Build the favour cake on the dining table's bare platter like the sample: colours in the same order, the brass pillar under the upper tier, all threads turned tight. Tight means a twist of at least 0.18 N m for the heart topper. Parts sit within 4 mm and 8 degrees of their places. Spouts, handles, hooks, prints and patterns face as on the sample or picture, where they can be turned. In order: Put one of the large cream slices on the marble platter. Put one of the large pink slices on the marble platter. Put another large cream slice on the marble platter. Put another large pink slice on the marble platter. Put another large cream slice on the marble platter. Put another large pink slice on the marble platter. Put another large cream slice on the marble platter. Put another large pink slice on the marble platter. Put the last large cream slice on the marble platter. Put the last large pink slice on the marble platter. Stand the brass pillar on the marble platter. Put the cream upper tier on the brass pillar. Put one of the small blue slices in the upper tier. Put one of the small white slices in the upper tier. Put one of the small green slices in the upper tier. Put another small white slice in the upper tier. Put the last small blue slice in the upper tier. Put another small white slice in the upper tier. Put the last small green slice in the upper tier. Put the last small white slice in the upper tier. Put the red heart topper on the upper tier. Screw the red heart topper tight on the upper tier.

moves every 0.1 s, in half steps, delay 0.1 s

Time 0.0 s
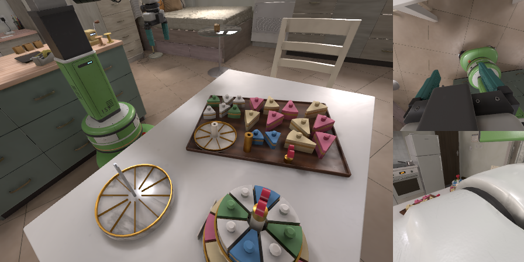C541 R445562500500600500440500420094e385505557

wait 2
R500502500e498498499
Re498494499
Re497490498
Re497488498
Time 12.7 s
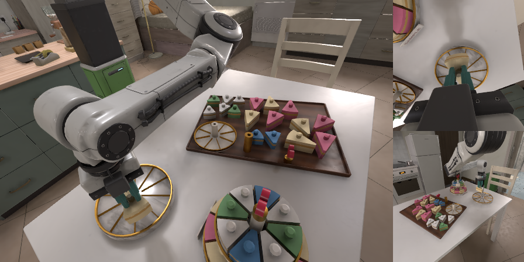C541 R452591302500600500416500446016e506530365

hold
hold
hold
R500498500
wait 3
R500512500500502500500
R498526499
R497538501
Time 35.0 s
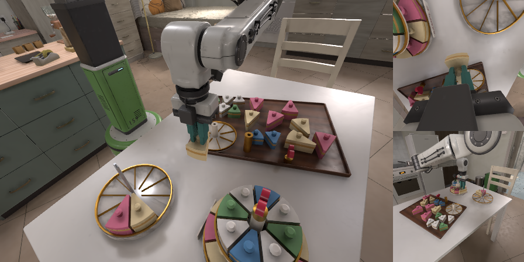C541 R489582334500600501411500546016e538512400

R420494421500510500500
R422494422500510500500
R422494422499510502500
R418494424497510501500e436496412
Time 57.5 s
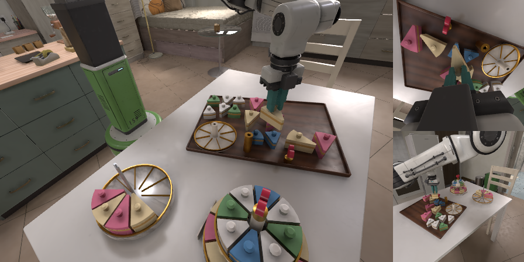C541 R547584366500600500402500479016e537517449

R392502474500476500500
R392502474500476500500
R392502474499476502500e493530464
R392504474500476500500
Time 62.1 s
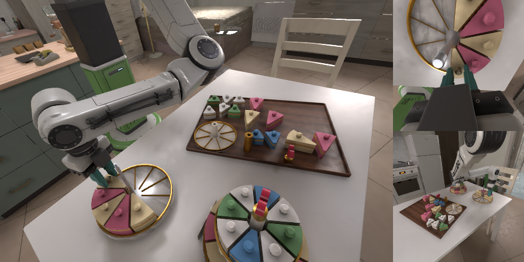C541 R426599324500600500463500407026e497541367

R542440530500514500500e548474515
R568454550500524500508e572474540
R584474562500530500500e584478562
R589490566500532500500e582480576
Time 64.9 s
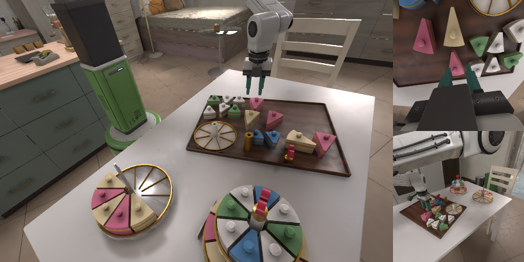C541 R547596413500600500404500529034e525501483

R510510507
hold
hold
hold
hold
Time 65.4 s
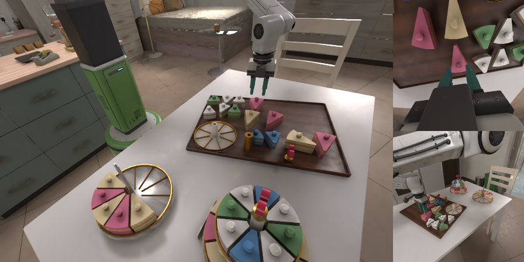C541 R551598415500600500406500533034e524502483

R500514500
R498528499
R498536499
R497534501500500500479
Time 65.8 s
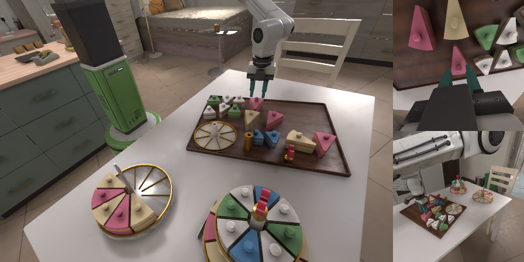C541 R551602415500600500406500533034e524504483

R499526502
R500514500
hold
hold
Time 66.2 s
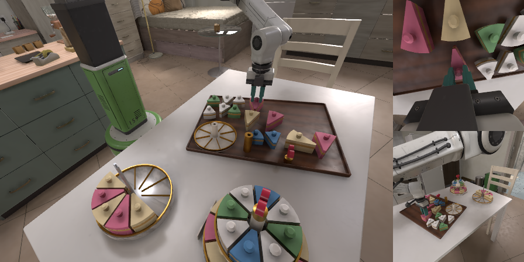C541 R550607415500600500406500533018e524507482

R500498500501500498495
hold
R498500499500500500500
hold
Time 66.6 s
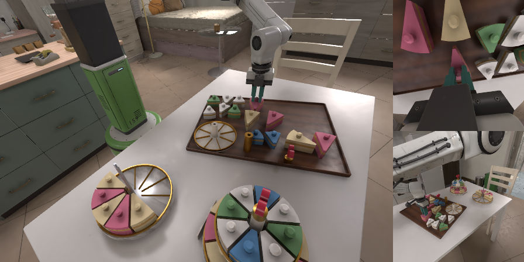C541 R550607415500600500406500533016e524507482

R500498500
R500488500
R500474500
R500454500e503464509
R495434497e501458513
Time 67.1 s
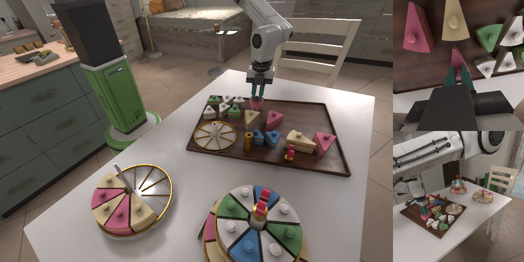C541 R550603415500600500406500533016e524504483

R478422486500496500500e490480519
R457424471500490500500e491490513
R434444454500486500500
R421468445500482500500
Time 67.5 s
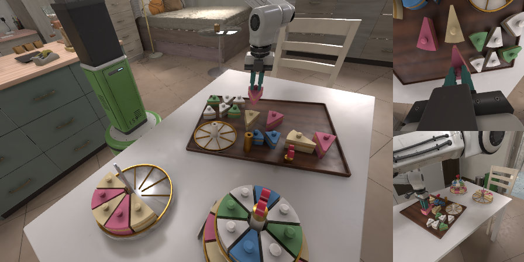C541 R544588411501600500404501529016e524500485

R412488437499480502500
R410496436501480503500
R409500438502480501500
R409500438500480500500e528540439
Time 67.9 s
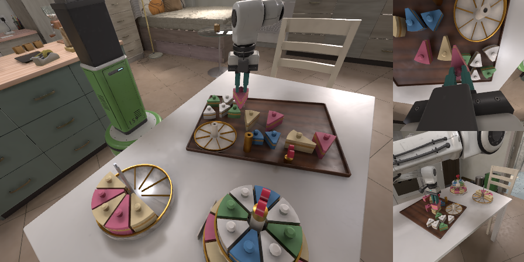C541 R528585399500600500401500517016e527504479

R409502438500480500500
R409502438500480500500
R410502436500480500500
R412500437499480502500e519546402
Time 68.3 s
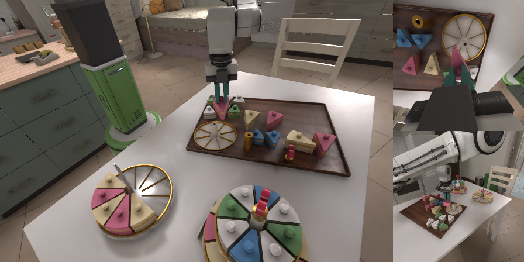C541 R509586386500600500400500502016e532514464

R411500439499480502500e514542392
R411502439500480500500
R409502438500480500500
R410502436500480500500
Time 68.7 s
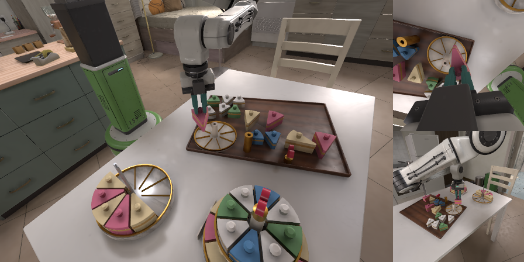C541 R488586371500600500401500486016e534529436

R409500438500480500500e472554383
R411500439500480500500e480522374
R411502439499482502500e477506372
R412502437499482502500e468502374
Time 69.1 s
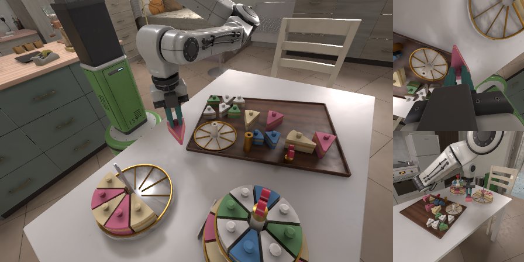C541 R471586360500600500404500473016e530535416

R409500438499480502500e456504378
R409502438498480499500e444514389
R411504439498480499500e438506394
R413506440499480502500e438496402
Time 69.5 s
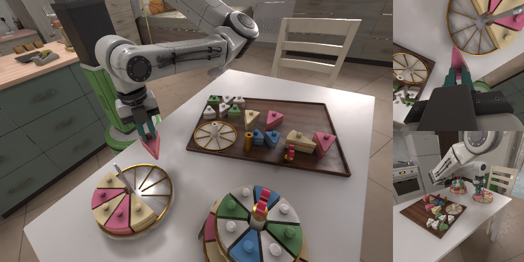C541 R449587345500600500409500458016e518537385

R423508447499484502500e442498421
R436512455499486502500e445508445
R459514471497490501500
R478516483
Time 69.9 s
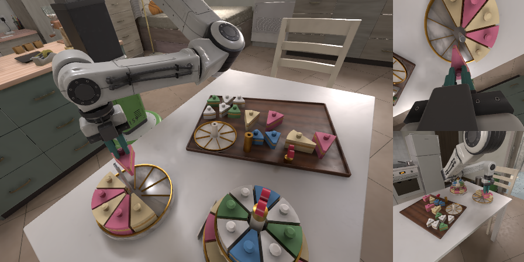C541 R434589334500600500415500448016e507538372

R493510493500498500500
hold
R500498500
hold
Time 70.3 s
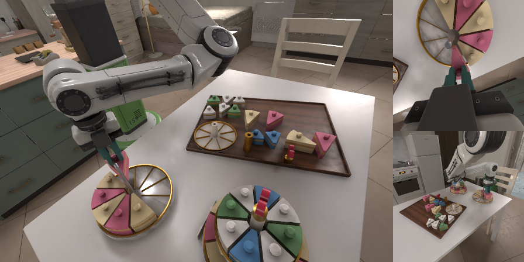C541 R432591333500600500416500446016e505538371

R500500500
R500512500
R501526498
R501536498
R500542500
